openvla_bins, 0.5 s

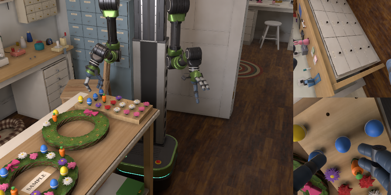R -321 -58 1834, 1 88 47, 75 -31 58, 45, tips 0 -31 145, 12 31 147, -12 31 147. L 297 -16 1617, 21 87 -44, -14 47 87, 126, tips 0 75 145, 12 -74 147, -12 -74 147. Base. Camera 1795, 0 -88 -47

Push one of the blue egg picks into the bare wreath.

129 164 148 129 126 129 63 128 134 128 128 121 128 128 121 128 128 128 128 128 128 128 255 128 128 128 128 128 128 128 128 128 128 128 128
